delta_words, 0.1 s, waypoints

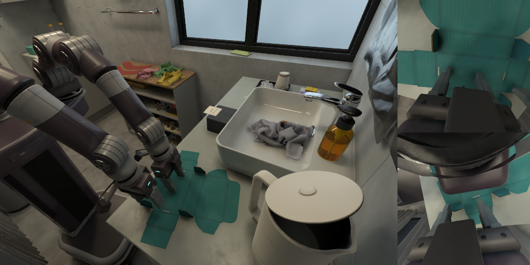R -186 508 300, 15 99 6, 93 -12 -35, 63. L -119 543 388, 19 98 -7, -34 0 -94, 58. Base. Camera 559, -5 64 76, 100 7 0

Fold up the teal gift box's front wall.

R right 7 up 4 near 2 tipright 1 close 1 L left 1 down 8 away 1 tipaway 0 B500500500
